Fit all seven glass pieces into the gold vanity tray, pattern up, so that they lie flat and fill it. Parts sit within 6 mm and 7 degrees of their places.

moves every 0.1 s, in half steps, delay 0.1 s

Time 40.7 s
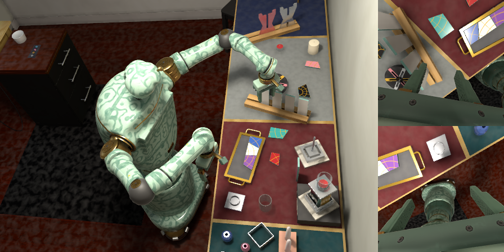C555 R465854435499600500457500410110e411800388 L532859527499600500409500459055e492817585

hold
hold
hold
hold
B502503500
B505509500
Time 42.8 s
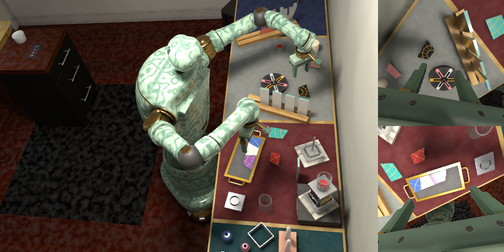C555 R509854466499600500457500410110e454800419 L576859558499600500408500460055e536817616

hold
hold
hold
E487500
E461500
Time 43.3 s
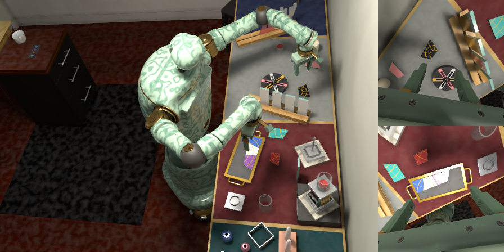C555 R511854467499600500457500410110e456800420 L578858559500600501408500460055e538817618

E430500
E408500
E406500
E426500
hold
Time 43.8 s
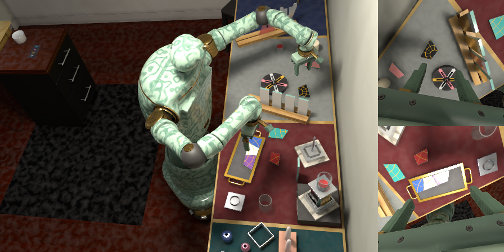C555 R511854467499600500457500410110e456800420 L578858559500600501408500460055e538817618

hold
hold
hold
hold
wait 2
R511518503500510500460 L508510519500498500504
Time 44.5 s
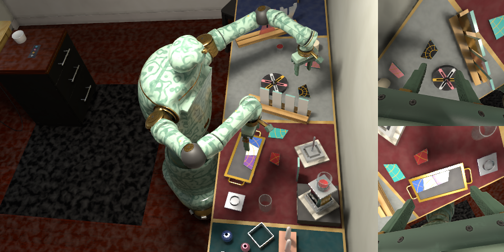C555 R511854467499600500457500410110e456800420 L578858559500600501408500460055e538817618

R525540507500526500460 L516524541500492500500
R539562513500552500460 L530542566500480500500
R548574515501576498500 L537552585500468500500
R550582515501588498500 L541558596499460498500
R550586515500594500500 L542560600499456498500
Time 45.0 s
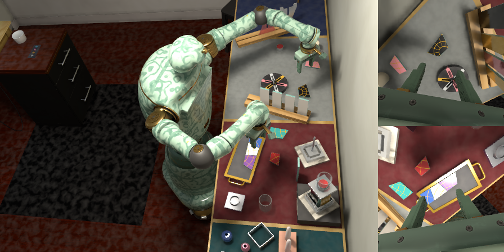C555 R519866469499600500427500432058e464808423 L584867573499600500415499447059e535822625

R550590515500596500500 L542562600502456499500
R550590515499594498500 L543564598502458499500
R545590512499584498500 L543566596499458498500
R539584512499570498500 L540568595499458498500
R526566509499542498500 L535570585501464498500
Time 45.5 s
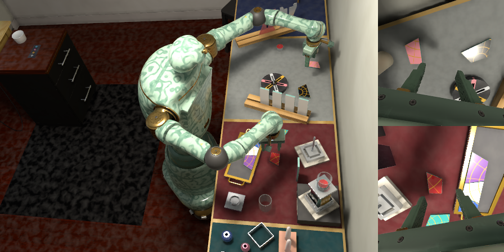C555 R532891473499600500401499512058e476825430 L596885600499600500444499417059e531830632

R514544504 L532568572501472498500
R506522500501502498500 L520554548501484498500
R502508499 L511538524
R498502499499500498500 L504520507
hold
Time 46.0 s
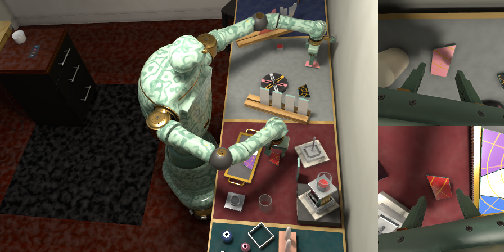C555 R536902474500600500405500530058e479833434 L603901617500600500464500407059e533837630

R500498500 L499500498
hold
hold
hold
R496522499
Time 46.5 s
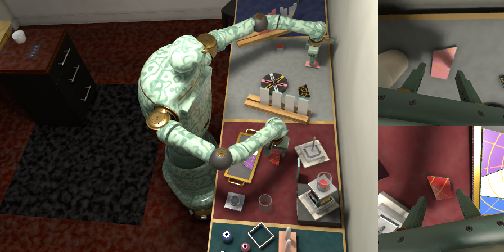C555 R536902474500600500405500530058e478833434 L604902617500600500463500407059e533837629

R495544497500502500500
R497544497
R498532501
R499516502
hold
